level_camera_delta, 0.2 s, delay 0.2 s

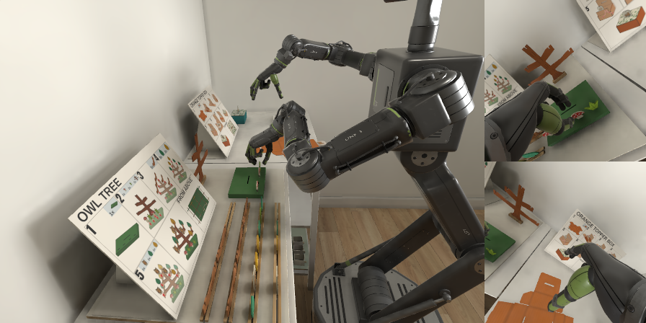R 87 280 1178, 0 100 0, -99 0 11, 96, tips 15 -12 123, 24 105 124, 6 106 125, -10 40 66, -21 39 60. L 34 459 925, -8 100 2, 99 8 -14, 21, tips 15 -29 125, 23 -65 125, 6 -65 125, -10 -40 64, -22 -40 58. Base. Camera 554, -3 44 90, 100 7 0

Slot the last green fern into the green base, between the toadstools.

R500500499500500500500t500500500i500500500m499500500r500500500l500500500 L495496402499499499499t500500500i500500500m500500500r500500501l501500502 B500500500
